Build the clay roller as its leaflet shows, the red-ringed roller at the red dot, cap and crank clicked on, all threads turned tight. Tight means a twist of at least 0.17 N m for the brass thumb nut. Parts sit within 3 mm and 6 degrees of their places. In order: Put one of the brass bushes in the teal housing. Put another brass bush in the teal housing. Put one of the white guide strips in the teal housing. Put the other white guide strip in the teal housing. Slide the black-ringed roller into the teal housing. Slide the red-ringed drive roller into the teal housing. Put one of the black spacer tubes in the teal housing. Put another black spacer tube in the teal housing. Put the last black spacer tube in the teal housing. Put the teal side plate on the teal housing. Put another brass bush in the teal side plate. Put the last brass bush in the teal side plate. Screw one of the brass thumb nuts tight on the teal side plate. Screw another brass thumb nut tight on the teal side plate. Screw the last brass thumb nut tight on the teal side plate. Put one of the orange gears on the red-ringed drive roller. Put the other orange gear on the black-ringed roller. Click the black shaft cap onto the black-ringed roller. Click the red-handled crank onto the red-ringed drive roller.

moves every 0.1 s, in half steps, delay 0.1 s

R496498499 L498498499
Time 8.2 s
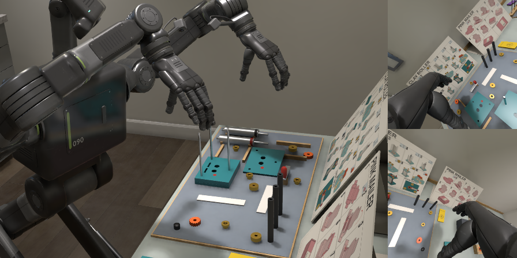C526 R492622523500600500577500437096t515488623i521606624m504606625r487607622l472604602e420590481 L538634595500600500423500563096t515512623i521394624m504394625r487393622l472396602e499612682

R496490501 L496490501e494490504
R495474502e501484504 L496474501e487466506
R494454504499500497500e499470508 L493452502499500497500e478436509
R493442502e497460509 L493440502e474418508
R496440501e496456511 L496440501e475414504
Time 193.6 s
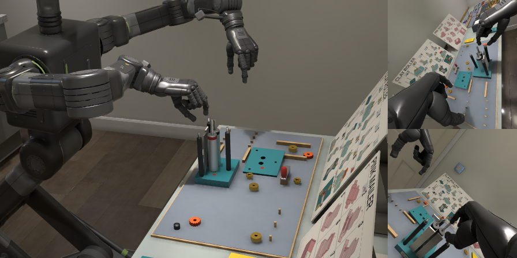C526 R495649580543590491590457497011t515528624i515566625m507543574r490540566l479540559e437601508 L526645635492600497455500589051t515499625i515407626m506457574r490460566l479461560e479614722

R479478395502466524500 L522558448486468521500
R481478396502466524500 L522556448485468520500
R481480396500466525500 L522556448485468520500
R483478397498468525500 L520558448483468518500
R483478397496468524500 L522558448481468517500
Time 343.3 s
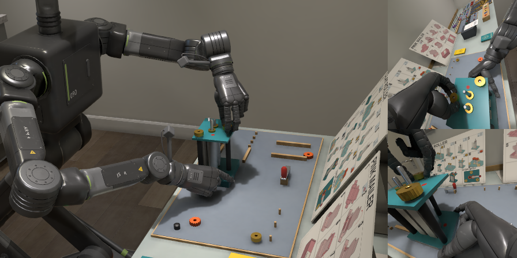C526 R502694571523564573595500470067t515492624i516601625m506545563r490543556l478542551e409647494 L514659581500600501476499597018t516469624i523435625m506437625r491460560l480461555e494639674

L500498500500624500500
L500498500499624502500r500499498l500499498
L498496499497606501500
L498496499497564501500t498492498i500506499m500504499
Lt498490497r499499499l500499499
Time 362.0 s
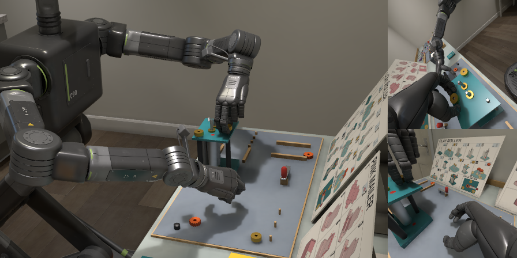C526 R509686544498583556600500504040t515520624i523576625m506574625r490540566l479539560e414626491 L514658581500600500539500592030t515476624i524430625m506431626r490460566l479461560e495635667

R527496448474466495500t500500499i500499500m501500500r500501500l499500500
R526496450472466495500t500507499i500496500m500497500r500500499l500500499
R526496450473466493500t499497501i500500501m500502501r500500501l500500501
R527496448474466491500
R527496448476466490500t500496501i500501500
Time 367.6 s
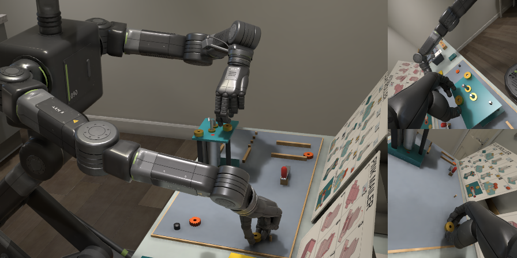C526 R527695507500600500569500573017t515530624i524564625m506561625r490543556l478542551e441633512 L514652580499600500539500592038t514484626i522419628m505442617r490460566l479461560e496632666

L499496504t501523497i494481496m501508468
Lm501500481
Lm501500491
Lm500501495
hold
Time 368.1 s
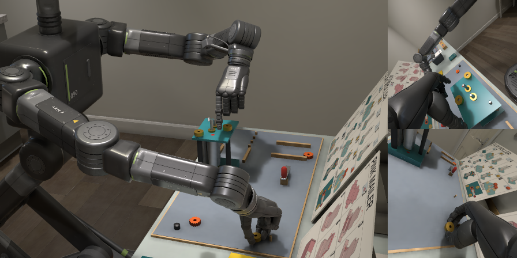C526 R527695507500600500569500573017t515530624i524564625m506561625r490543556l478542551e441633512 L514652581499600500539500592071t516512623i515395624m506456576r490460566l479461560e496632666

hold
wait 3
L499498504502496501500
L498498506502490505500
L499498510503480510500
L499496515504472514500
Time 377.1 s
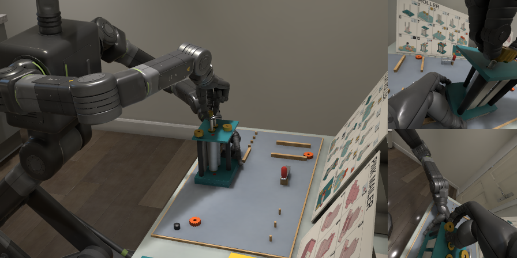C526 R503655596500600501544499590017t516530624i524564626m506561626r490543556l478542551e443606514 L510694595478564426404501529067t515509623i516397625m506456563r490458556l478458551e465671710

R498506499
hold
hold
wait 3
R497500497
hold
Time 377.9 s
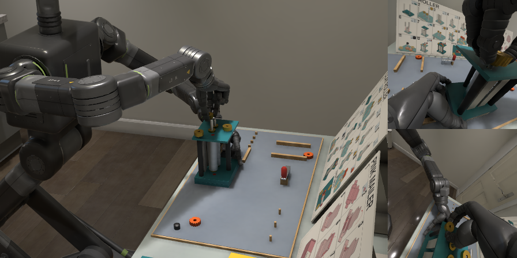C526 R503657596500600501544499590017t516530624i524564626m506561626r490543556l478542551e443607514 L510694595478564426404501530068t516509624i516397625m506455563r490457556l478458551e465671710

R497502497
R496502499
hold
hold
Rt500511497i499492498m499495498
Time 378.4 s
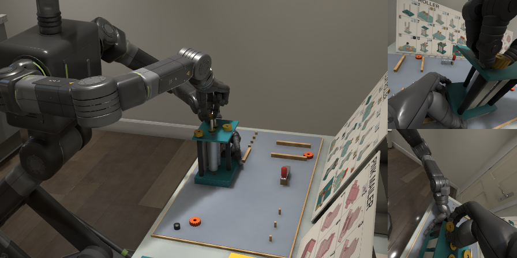C526 R503657596501600501544498590017t515530624i524564626m506561626r490543556l478542551e443607514 L510694595478564426405501530068t516509624i516397625m506455563r490457556l478458551e465671710

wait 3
R498500499497500501500
R498500499497518501500
R498502499497552501500
R496500499498580499500
R496500499500592500500
R496500499500594500500
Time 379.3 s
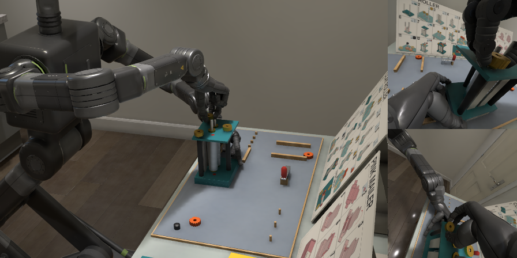C526 R502658596500600500561500579017t514530624i524564626m506560625r490543556l478542551e442601514 L510694595478564426405501530068t516509624i516397625m506455563r490457556l478458551e465671710

R496500499500596500500
R496500499500598500500
R497500501501598498500
R497500501500598500500t503511497
R497500501500596500500 Lt503472503i498520504
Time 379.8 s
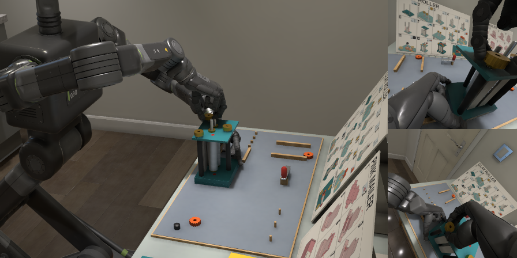C526 R502658596500600500600500507017t514530624i524563626m505560625r490543556l478542551e445590523 L510694595478564426405501530067t516509624i516397625m506455563r490457556l478458551e465671710

R497498501500578500500
R497498501500546500500
hold
hold
Rt505512497i499494498
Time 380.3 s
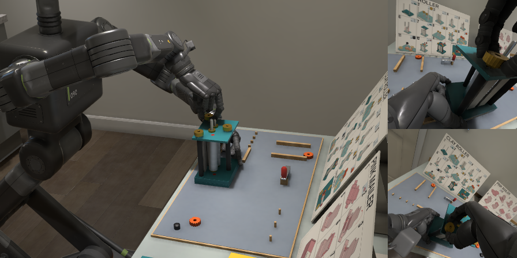C526 R502657596501600500590499457017t513529624i524562625m505560625r490543556l478542551e451589535 L510694595478564426405501530067t516508624i516396624m506455563r490457556l478458551e465671710

Rt504509498i499496499m500497499e500494506
R498502499500494500500t501503500i500498500m500499500
R497504501500482500500t499500500i500501500m500501500
R498504499500444500500t500499500i500501500m500502500
R498504499499408502500t500498500i500502500m500502500e469520426
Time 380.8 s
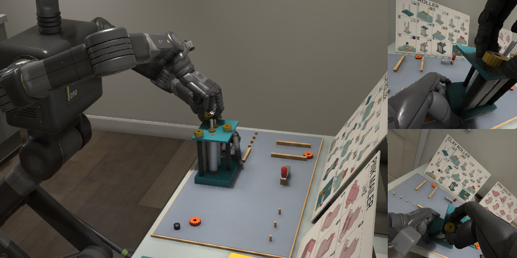C526 R502658596501600500592499461019t514528625i524563626m505560625r490543556l478542551e450588535 L510694595477564426405501530067t516508624i516396624m506455563r490457556l478458551e465671710

R497500497502388501500t500498500i500503500m500502500
R497498497502388501500t500497500i500504500m500503500e460520427
R499498497502396501500i500504500
R501498498501406498500t500499500i500503500e478520461
R501498498501414498500m500503500r500499502l500499501
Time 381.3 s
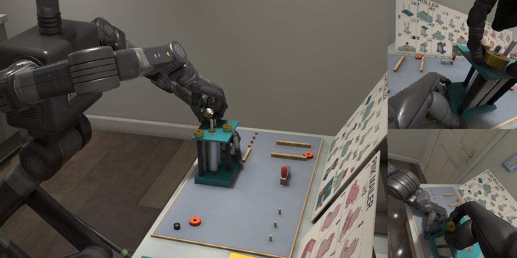C526 R502658596500600500592501539026t514525625i524567626m505565626r490543556l478542551e443593518 L510694595478564426405501530067t516508624i516396624m506455563r490457556l478458551e465671710

R500496500501414498500t500501500i500500499m500504500e504574476
R500498500500414500500t501501500i500499500m500502500l500499501e516612484
R499500497500410500500t501504500i500497500m501497500r500498509l501498508e527630503
R499500497500398500500t501507500i500496501m501495500e536620531
R498500499500390500500i500495500m501495500
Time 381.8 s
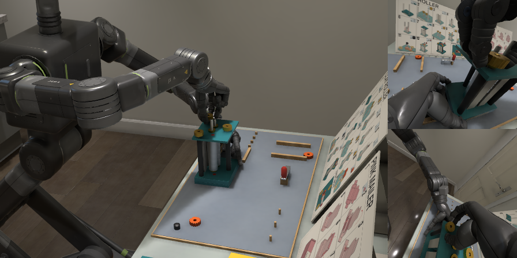C526 R503658596500600500545500589027t514526625i524568625m506567626r490542559l478540553e444611514 L510694595477564426405501530067t516508624i516396624m506455563r490457556l478458551e465671710

R498498499501422498500t500501500i500499500m500499500
R498498499501472498500t500504499i499497499m500498499
R497498497500536500500t500510497i499495498m500497498r500500497l500500498 Lt501473503i499520504
R497498497500580500500t501513496i499494498m500495498l501500497
R497498497500602500500
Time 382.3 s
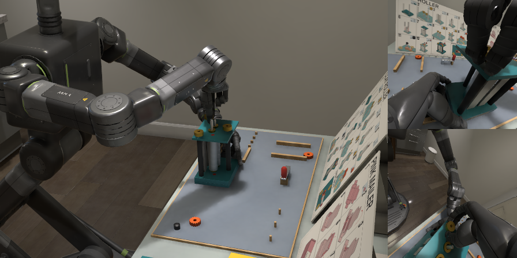C526 R503658596500600500504500600019t515530625i524565626m506563625r490541565l479539559e449621520 L510694595477564426405501530067t516508624i516396624m506455563r490457556l478458551e465671710

R496498499501600498500t502512497i499492498m500494498r500500497l501501497
R496498499500598500500
R496498501500596500500r500500497l500500498
R497498501500600500500m499494498r500500497l500500498
R497498501501604498500
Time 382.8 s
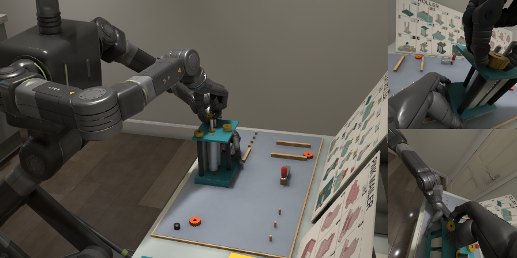C526 R502658596500600500575501567017t514532624i525565625m507563625r491541561l479540555e443613513 L510694595478564426405501530067t516508624i516396624m506455563r490457556l478458551e465671710

R497498501501614498500t503512496r499501497l500501498
R497498501500620500500
R499498502500622500500t503511497i498494499m500495499
R500496500500598500500t501505499i499498499m500498499r501500500
R498496499498560499500t500501500i500501500m500501500r501499501l500499501
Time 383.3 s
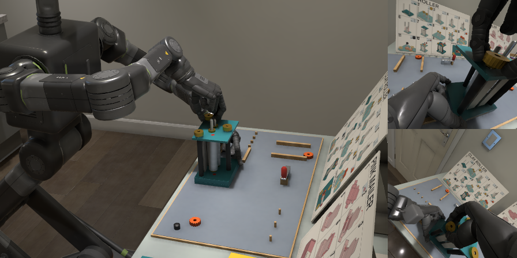C526 R502658596500600500599500484017t514531624i524564625m506562625r490541557l479540552e451607525 L510694595478564426405501530067t516508624i516396624m506455563r490457556l478458551e465671710

R499498497500492500500t501500500i501502500m500502500
R499498497499430502500t501499500i501503500m500502500e470502445
R499498496501390503500t501499500i500503500m500502500
R499498496500378500500t500498500i500504500m500503500
R499500497501382498500i500501500m500503500e456518436
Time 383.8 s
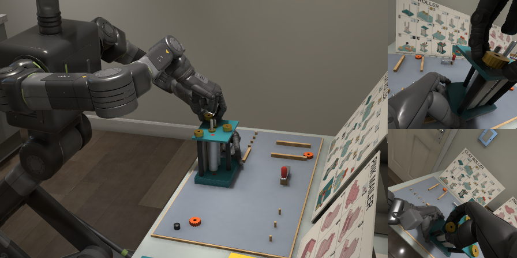C526 R502658596500600500599500486022t514528625i525566625m506564625r491540558l478539553e449607522 L510694595477564426405501530067t516508624i516396624m506455563r490457556l478458551e465671710

R501498498503392499500t500498500r500500502l501500502
R500496500502400501500t501499500r499500503
R501498498502404501500t501499500m500501500r499500503
R500498500503406499500i499500500r499500503l500500502
R500498500503402499500t501505500i499497500m500496500r500500505l500500505e521570524
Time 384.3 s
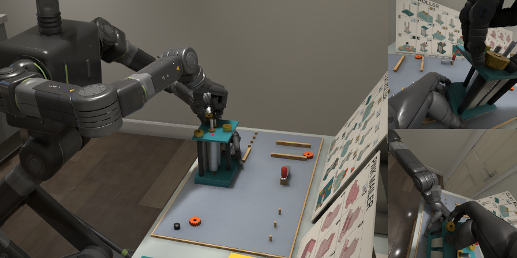C526 R502658596500600499568501573026t514526625i525568625m506567625r490540561l479539555e443613513 L510694595478564426405501530067t516508624i516396624m506455563r490457556l478458551e465671710

R500498500500392500500t501506500i499496500l500500504e537578551
R500500500500394500500t500506500i500496500m500495500
R498498499500432500500t500501500i500499500m501500500
R498498499501484498500t500505498i499497499m500499499r500500499l500500499
R497500497500548500500t500510496i499495498m500497498r500500497l500500497
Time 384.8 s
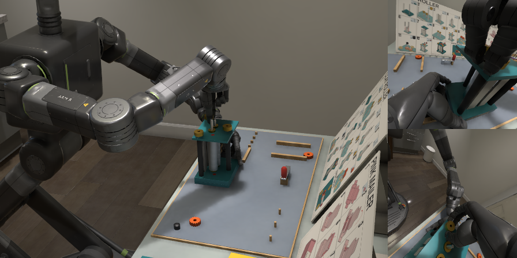C526 R503658596500600500498500600020t515530625i524566626m506563625r490540566l479539559e450626522 L510694595477564426405501530067t516508624i516396624m506455563r490457556l478458551e465671710

R495500496500588500500t500506498i500498499m500499499l501500497
R495498496500606500500i500497500m500498500r500500497
R496496499501604498500t502506499i499496499r500500497l501501498e473458463
R496496501501602498500t503507499i499495499m500496499l500500498e487444483
R496496501501600498500t503509498r500500497l500500498
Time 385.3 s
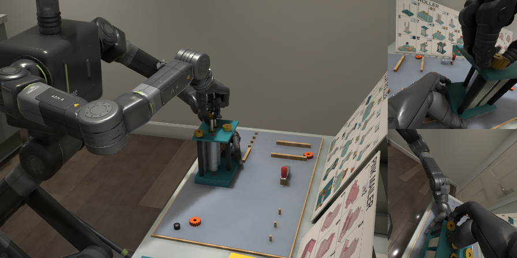C526 R502658596500600500555500583018t514531624i524566625m506563625r490540562l479539556e444622514 L510694595478564426405501530067t516508624i516396624m506455563r490457556l478458551e465671710

R497498501500602500500t503510497i499494498m500496498r500500497l500500498
R497498501502608501500t503511496l500501498
R497498503502618501500t503512496m500496498r500501498l500501498e542470561
R497498503500622500500t504512497i499494499l500501498
R499496502498616499500t503509498i499496499m500497499
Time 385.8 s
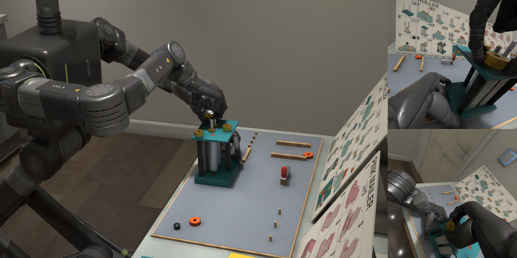C526 R502659596500600500599500514017t514531624i524565625m506562624r490540558l479540553e447613518 L510694595478564426405501530067t516508624i516396624m506455563r490457556l478458551e465671710

R499496502498582499500t501503500i500499500m500499500l500500501
R499496502498534499500t501500500i500501500m500501500r500499501
R500496500500466500500t501499500i500502500m500502500e486496474
R501498498499412502500t501499500i500503500m500502500
R499498496499382502500i500502500
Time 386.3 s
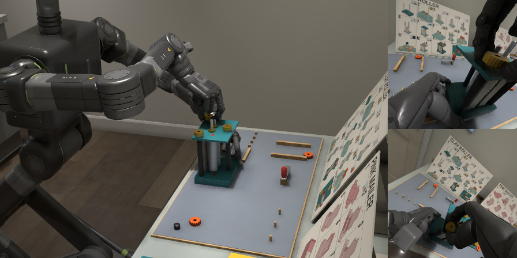C526 R502658596501600500594499467021t513529624i524565625m506563625r491540558l478541553e453610529 L510694595477564426405501530067t516508624i516396624m506455563r490457556l478458551e465671710

R498498495500376500500t500500499i500499500m500501500e448516423
R499498497502386501500i500499500
R501498498502392501500m500502500r500500501l500499501e469512460
R501498498502398501500t501499500r500500502l500500502
R501496498503400499500i500501500m500502500r500500503l501499502
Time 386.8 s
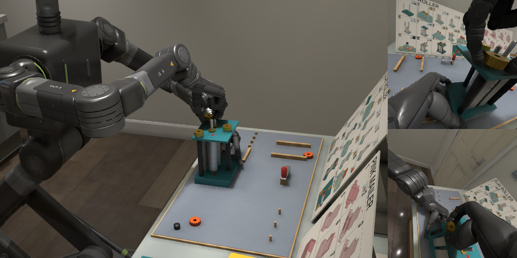C526 R502659596500600499583501555023t514528624i524566625m506565625r491540559l478540553e444613514 L510694595478564426405501530067t516508624i516396624m506455563r490457556l478458551e465670710

R501496498503400499500t501499501i500500501m500500501r499500507l501499506e514550515
R500498500502394501500t501503501i500496501m500496501e531570540
R500500500500388500500i500495500
R497500501500414500500t500505500i500499499m500495500r500501501l500500501
R498498499501460498500t500503499i499496499m500499499
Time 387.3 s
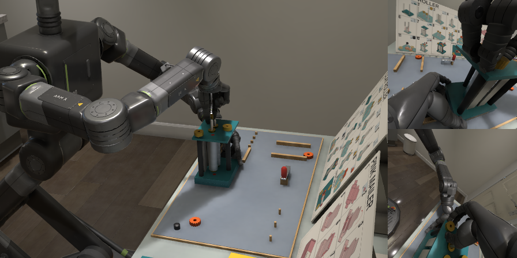C526 R503658596500600500525500597022t515528624i524566626m506564626r490540566l479539559e448625519 L510694595478564426405501530067t516508624i516396624m506455563r490457556l478458551e465671710

R497498497501524498500t500507497i499494498m500498498r500501498l500500498
R497498497500574500500t500511497i499492499m500497498r500500497l501500497
R495498496500600500500t501510497i499493498
R497498497500604500500r500500497l501501497
R496498499501600498500t503511497i498492498m500495498r500500497e478454471
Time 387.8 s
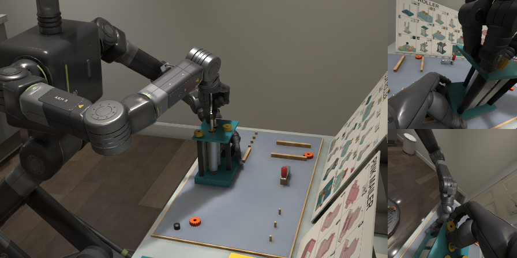C526 R502658596499600500533500594018t514531624i524564626m506563625r490540564l479539557e446624516 L510694595478564426405501530067t516508624i516396624m506455563r490457556l478458551e465671710

R496498499500598500500l500500498
R496496499500598500500r500500497l500500498
R497498501500604500500l500500498
R497498501500614500500e536470549
R498498499500622500500r500501497l500501498
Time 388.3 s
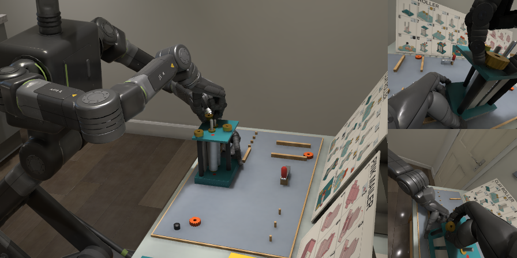C526 R502658596500600500591500542018t514531624i524565626m506562625r490540560l479540554e445615515 L510694595477564426405501530067t516508624i516396624m506455563r490457556l478458551e465671710

R499498497500626500500e552472588
R499496496498608499500t508511497i496491497m500495498l500501498
R499496491496566499500
Ri497495498r500501499l500501499
R496500488t498506499i499497499m499490497
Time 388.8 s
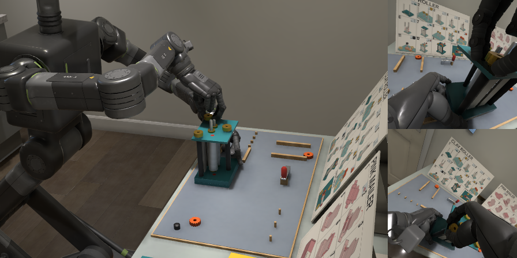C526 R502658598501600500592499460013t519534623i524559625m506565625r490541557l478541551e454610531 L510694595477564426405501530067t517508624i517396624m506455563r490457556l478458551e465671709

R496498492499502502500t494507498r500502499
Rt494506498m500493497
R498500495499496502500t498503499i500499500m500498499r499500500
R496500494502484501500t500500499i500501500m501501500r500499500
R498498495501450503500i500502500m500502500
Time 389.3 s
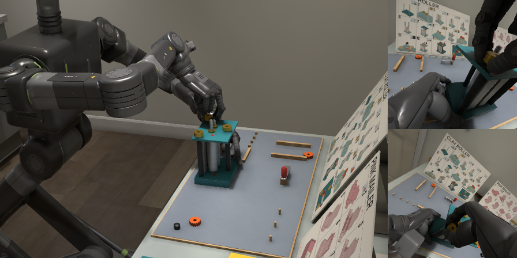C526 R502658597501600499591499458014t522532624i524558624m506564625r490543556l478542551e455610532 L510694595478564426405501530067t517508624i516396624m506455563r490457556l478458551e465671709

R498500495501410503500t499499500i500503500m500503500
R499500496499384502500t499498500i500503500m500503500e452518418
R498500495502378501500
R499496497503384499500t498499500e457506441
R500496500503390499500
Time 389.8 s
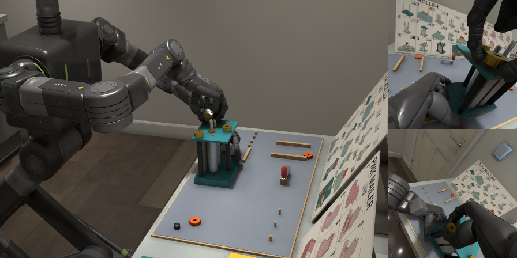C526 R502659596499600499598501522021t524529623i524563625m506567625r490542556l478542551e447613518 L510694595478564426405501530067t517508624i516396624m506455563r490457556l478458551e465671709

R502496501503396499500t498500500
R502496501504398499500t498501500
R502496501504400499500t492497501i500501501m500499500r500498507l501498506
R502496501502392501500i500502501m500495500r500498510l501497509e530568542
R501498503502388501500
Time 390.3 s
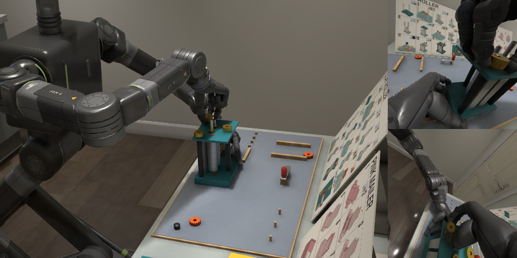C526 R502658596500600499548501588023t521527624i524564625m507567625r490541557l478541552e445619514 L510694595478564426405501530067t517508624i516396624m506455563r490457556l478458551e465671709

R499500502502416501500m500495500
R499498502503466499500t500505499i499497499m500500499
R496498499501530498500t501511498i499494499m500498499r500501498l500501498
R497498497500580500500t501515496i499492498m500497498r500500497l501500497
R495498496500602500500l501500497
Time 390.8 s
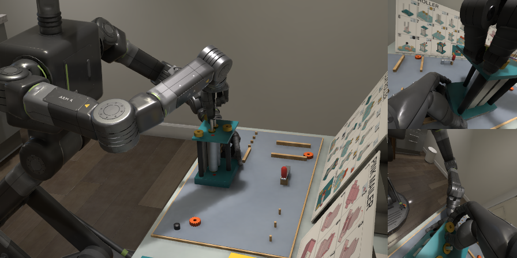C526 R503658596500600500499500600021t515527624i524564625m506562625r490540566l479539560e449626521 L510694595478564426405501530067t517508624i516396624m506455563r490457556l478458551e465671709

R496498501501604498500t503512497i499492498m499497499r500500497l501500497
R496496501501600498500t504511497r500500497e481450474
R497496503500600500500l500500498
R497498503500600500500t505512497r500500497l500500498
R497498503500606500500
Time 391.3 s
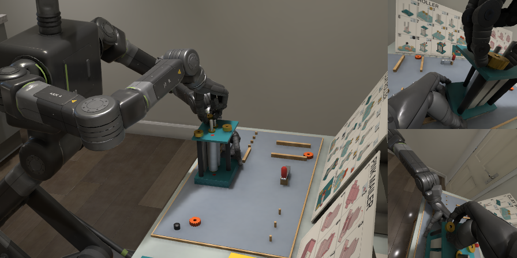C526 R502658596500600500576500565017t512530624i524563625m506560624r491540561l479539555e444618513 L510694595478564426405501530067t516508624i516396624m506455563r490457556l478458551e465671710

R497498503501616498500t506512497r500501497l500501498e539470554
R497498503500620500500
R498498506498620499500t506511497i498494498
R498496506498592499500t502504499i499497499m500499500r500500501
R499496504498554499500t500499500i500501500m500501500r500499501l500499501
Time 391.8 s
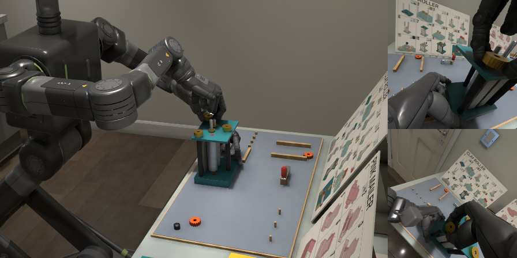C526 R502658596500600501598500481017t512529624i524562625m505560624r491541557l479540552e452613525 L510694595477564426405501530067t516508624i516396624m506455563r490457556l478458551e465671710

R499498502500486500500t500499500i501501500m500501500e496492494
R498498499499426502500t501498500i501502500m500501500
R497498497499386502500t501498500i500503500m500502500
R498498495500378500500t500498500i500503500
R499498497501382498500t500499500m500502499e455510436
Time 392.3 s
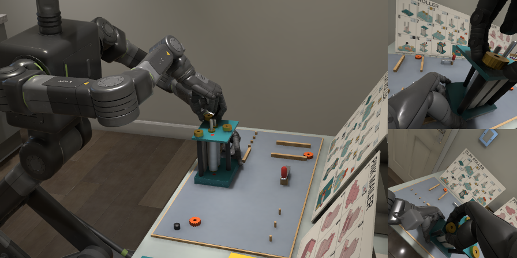C526 R502658596499600500600501496022t512526624i524565625m505563625r491540559l479539553e450613522 L510694595477564426405501530067t516508624i516396624m506455563r490457556l478458551e465671710

R501498498501390498500
R501496498501396498500t501500500i500502500m500502500r500500502l500500503
R501498498502400501500t502500500m501502501r499501505
R501498498502402501500m501502501l500499503
R503498499500398500500t502505500i499495500m501497501r499500505l500500504e525552532
